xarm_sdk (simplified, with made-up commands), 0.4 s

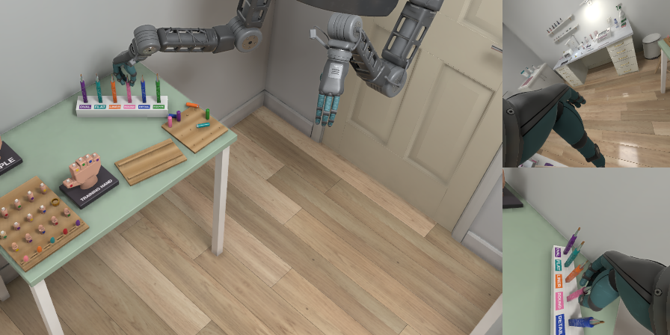R 249 -653 890, 3 10 -99, -35 -93 -10, 15, tips 14 32 124, 24 62 125, 6 62 125, -10 41 61. L 460 -3 1137, 0 0 -100, -100 0 0, 96, tips 15 12 123, 21 -106 124, 4 -106 125, -13 -107 122. Base. Camera 1718 -43 2301, -65 -7 -76, -19 98 7
right.set_servo_cartesian([248.9, -653.4, 889.9, -174.2, 0.2, -20.3])
right.set_gripper_position(133)
right.move_thumb(14.0, 31.6, 123.9)
right.move_index(24.1, 61.6, 125.1)
right.move_middle(6.4, 61.5, 124.8)
right.move_ring(-9.9, 41.4, 61.1)
left.set_servo_cartesian([459.6, -2.6, 1136.9, 179.9, 0.0, -90.0])
left.set_gripper_position(850)
left.move_thumb(15.0, 12.0, 123.1)
left.move_index(21.1, -105.7, 124.2)
left.move_middle(4.0, -106.2, 125.3)
left.move_ring(-12.6, -106.9, 121.5)
base.move(0.0, 0.0, 0.0)

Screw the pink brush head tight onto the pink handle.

right.set_servo_cartesian([248.3, -653.6, 889.7, -173.9, 0.1, 29.8])
right.set_gripper_position(135)
right.move_thumb(14.8, 31.4, 123.9)
right.move_index(24.1, 61.9, 125.1)
right.move_middle(6.4, 61.4, 124.8)
right.move_ring(-9.8, 40.1, 65.9)
left.set_servo_cartesian([459.4, -2.5, 1136.9, 180.0, 0.0, -90.0])
base.move(0.0, -0.1, 0.0)
